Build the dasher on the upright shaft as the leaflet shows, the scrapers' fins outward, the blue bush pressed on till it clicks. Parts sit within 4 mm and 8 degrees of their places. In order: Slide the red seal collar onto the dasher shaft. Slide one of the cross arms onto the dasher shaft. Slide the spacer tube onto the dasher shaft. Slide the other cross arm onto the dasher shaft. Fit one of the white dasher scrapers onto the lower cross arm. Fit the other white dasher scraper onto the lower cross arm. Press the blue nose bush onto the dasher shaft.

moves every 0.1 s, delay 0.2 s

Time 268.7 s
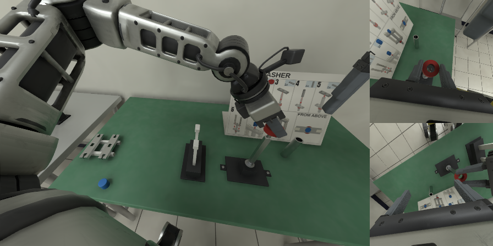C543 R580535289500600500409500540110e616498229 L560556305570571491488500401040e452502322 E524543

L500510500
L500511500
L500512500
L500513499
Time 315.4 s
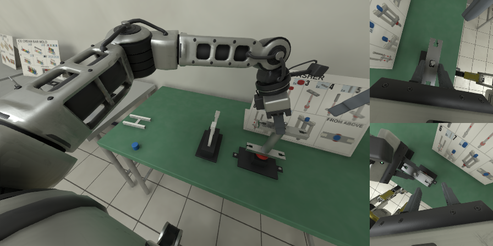C543 R591543308486594532592500540051e620501222 L572566314547587481463500407048e474517323 E524543

L500495500
L500487500
L499480500
L498477498
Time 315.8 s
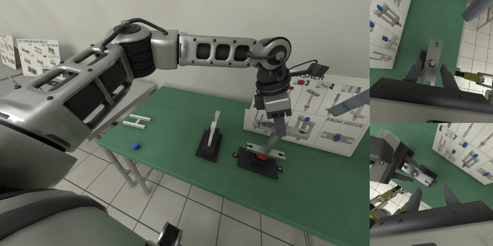C543 R591543308486594532592500540051e620501222 L572565314546587481463500407048e474516323 E524543

R496501502500501500484 L491479495
R490503506499503500500 L481482490
R482506512499505499500 L469486484
R475509517499507499500e488488521 L461488479e463485503
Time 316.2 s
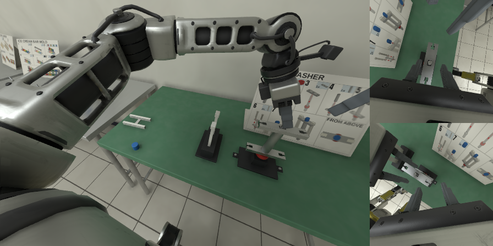C543 R590544308486594532592500539035e619501224 L569555313547587482463500407048e470511323 E524543

R470511520499510500500 L456491476
R467511522499513500500 L453493475
R466512523499515499500 L452494475
R466512522499516499500 L452495474
